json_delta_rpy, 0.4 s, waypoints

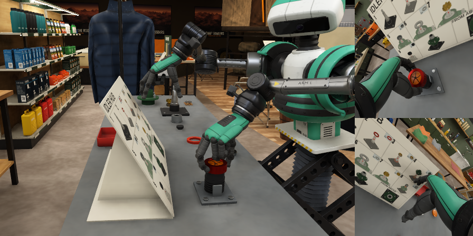R 555 7 1059, 0 0 -100, 100 0 0, 96, tips 15 -12 123, 23 106 124, 6 106 125, -10 40 66, -21 39 60. L 442 290 935, 0 -1 -100, -97 -24 0, 49, tips 16 -14 124, 24 -79 125, 7 -77 125, -10 -40 59, -21 -40 53. Base. Camera 643 950 1249, -14 -95 -27, -99 14 2

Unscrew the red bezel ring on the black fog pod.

{"right": {"position": {"x": -0.1, "y": -0.3, "z": -0.2}, "thumb": {"thumb_x": -0.2, "thumb_y": 0.3, "thumb_z": 0.1}, "index": {"index_x": -0.6, "index_y": 0.1, "index_z": 0.0}, "middle": {"middle_x": -0.7, "middle_y": 0.0, "middle_z": 0.0}, "ring": {"ring_x": 0.0, "ring_y": 0.1, "ring_z": -0.2}, "little": {"little_x": 0.2, "little_y": 0.0, "little_z": -0.1}}, "left": {"position": {"x": -1.6, "y": -2.9, "z": 0.6}, "rotation": {"roll": 0.0, "pitch": -0.3, "yaw": 50.2}, "grip": 0.36, "thumb": {"thumb_x": 3.9, "thumb_y": -37.9, "thumb_z": -10.9}, "index": {"index_x": -2.4, "index_y": 20.7, "index_z": -4.6}, "middle": {"middle_x": -1.0, "middle_y": 17.1, "middle_z": -5.0}, "ring": {"ring_x": 0.0, "ring_y": -1.4, "ring_z": -2.4}, "little": {"little_x": -0.1, "little_y": -1.2, "little_z": -2.3}}, "base": {"forward": 0.1, "left": -0.2, "turn_left": 0.0}}
